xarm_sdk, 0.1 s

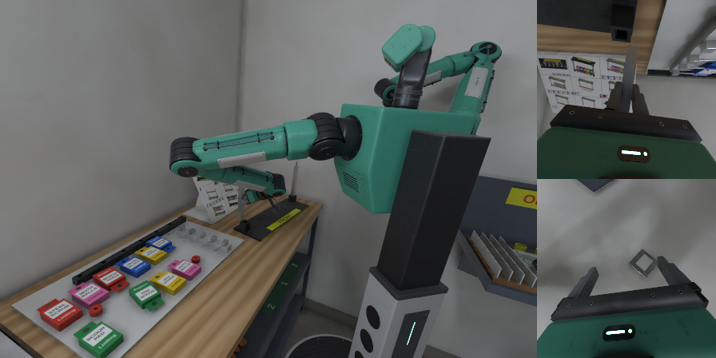R 362 -284 551, 25 -78 -57, 25 63 -74, 110. L 399 416 151, 60 51 -62, -62 79 5, 19. Base. Camera -608 605 608, 91 -27 -31, -25 -96 9
right.set_servo_cartesian([362.1, -284.2, 551.4, -128.0, 20.8, -177.5])
right.set_gripper_position(850)
left.set_servo_cartesian([398.7, 416.5, 150.9, 175.8, 51.7, -145.2])
left.set_gripper_position(150)
base.move(0.0, 0.0, 0.0)

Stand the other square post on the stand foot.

right.set_servo_cartesian([362.1, -284.9, 551.4, -128.0, 20.9, -177.5])
left.set_servo_cartesian([402.6, 394.1, 147.1, 179.7, 55.7, -139.1])
left.set_gripper_position(3)
base.move(-0.3, -0.1, 0.0)
